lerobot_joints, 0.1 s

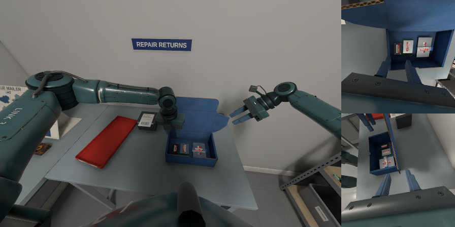R joints 71 49 -68 67 116 -81 -77, 555 -249 199, 1 66 -75, 100 -1 0, 40. L joints 94 24 -104 97 89 -69 60, 467 41 155, 8 -12 -99, -22 -97 9, 40. Torso joints 499. Base. Head 7 40. Camera 114 10 576, 76 9 -65, 12 -99 0
{"right_j1.pos": 71.1, "right_j2.pos": 48.5, "right_j3.pos": -68.1, "right_j4.pos": 66.8, "right_j5.pos": 115.9, "right_j6.pos": -80.8, "right_j7.pos": -76.7, "right_grip.pos": 37, "left_j1.pos": 93.7, "left_j2.pos": 24.0, "left_j3.pos": -104.2, "left_j4.pos": 96.8, "left_j5.pos": 89.2, "left_j6.pos": -69.2, "left_j7.pos": 60.2, "left_grip.pos": 37, "t1.pos": 498.8, "forward.pos": 0.0, "left.pos": 0.0, "turn_left.pos": 0.0, "pan.pos": 6.8, "tilt.pos": 40.2}

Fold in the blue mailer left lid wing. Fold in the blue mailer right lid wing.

{"right_j1.pos": 70.9, "right_j2.pos": 48.5, "right_j3.pos": -68.1, "right_j4.pos": 66.8, "right_j5.pos": 115.9, "right_j6.pos": -80.6, "right_j7.pos": -76.9, "right_grip.pos": 37, "left_j1.pos": 93.3, "left_j2.pos": 40.4, "left_j3.pos": -103.9, "left_j4.pos": 105.2, "left_j5.pos": 88.3, "left_j6.pos": -60.5, "left_j7.pos": 32.4, "left_grip.pos": 37, "t1.pos": 501.1, "forward.pos": 0.0, "left.pos": 0.1, "turn_left.pos": 0.0, "pan.pos": 6.8, "tilt.pos": 40.1}
